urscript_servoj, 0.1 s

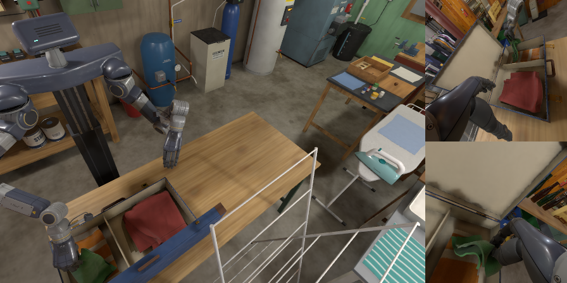R joints 47 76 -108 82 39 -55 76, 587 -261 207, 0 0 -100, 95 -31 0, 1, tips 12 35 124, 22 51 126, 7 52 125, -12 47 122, -27 49 110. L joints 44 43 -26 104 58 -112 -33, 454 249 383, 0 0 -100, -65 76 0, 96, tips 15 13 123, 21 -106 124, 4 -107 125, -12 -107 122, -28 -104 102. Torso joints 739. Base. Camera 1068 -73 1235, -49 47 -73, 62 78 9
servoj([0.8202, 1.3245, -1.8928, 1.4343, 0.6873, -0.9600, 1.3282]) # right
rq_move(251) # right
set_thumb([0.012, 0.035, 0.124]) # right
set_index([0.022, 0.051, 0.126]) # right
set_middle([0.007, 0.052, 0.125]) # right
set_ring([-0.012, 0.047, 0.122]) # right
set_little([-0.027, 0.049, 0.110]) # right
servoj([0.7620, 0.7457, -0.4458, 1.8200, 1.0195, -1.9603, -0.5763]) # left
rq_move(0) # left
set_thumb([0.015, 0.013, 0.123]) # left
set_index([0.021, -0.106, 0.124]) # left
set_middle([0.004, -0.107, 0.125]) # left
set_ring([-0.012, -0.107, 0.122]) # left
set_little([-0.028, -0.104, 0.102]) # left
set_torso([0.739])
set_base([0.000, 0.000, 0.0000])

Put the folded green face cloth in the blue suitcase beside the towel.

servoj([0.8437, 1.3138, -1.9264, 1.4794, 0.6463, -0.9642, 1.3769]) # right
rq_move(254) # right
set_thumb([0.021, 0.074, 0.104]) # right
set_index([0.019, 0.027, 0.114]) # right
set_middle([0.005, 0.041, 0.120]) # right
set_ring([-0.013, 0.048, 0.121]) # right
servoj([0.7621, 0.7457, -0.4456, 1.8210, 1.0197, -1.9608, -0.5757]) # left
set_index([0.021, -0.107, 0.123]) # left
set_base([0.000, 0.000, -0.0001])
